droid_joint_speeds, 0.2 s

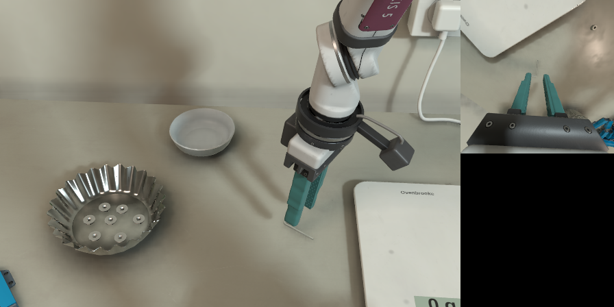R joints -20 34 118 6 26 -55, 346 150 50, 7 12 -99, -84 54 0, 25. Camera -134 188 578, 73 8 -68, 8 -100 -2

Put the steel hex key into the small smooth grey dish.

[0.01, 0.03, 0.00, 0.02, -0.03, -0.02, 0.68]
